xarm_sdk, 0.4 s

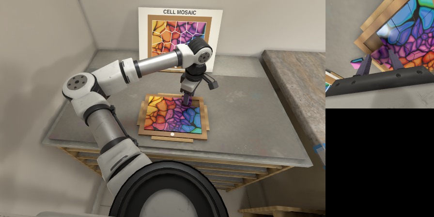R 676 -69 65, 0 0 -100, -89 45 0, 49. Base. Head 5 53. Camera 244 7 550, 60 5 -80, 9 -100 0
arm.set_servo_cartesian([676.2, -69.2, 65.2, -179.9, 0.1, -116.9])
arm.set_gripper_position(382)
base.move(0.0, 0.0, 0.0)
head.move(5.2, 53.1)

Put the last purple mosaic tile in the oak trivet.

arm.set_servo_cartesian([674.0, -68.0, 56.7, -179.9, 0.2, -116.6])
arm.set_gripper_position(344)
base.move(-0.1, -0.1, 0.0)
head.move(5.1, 53.0)
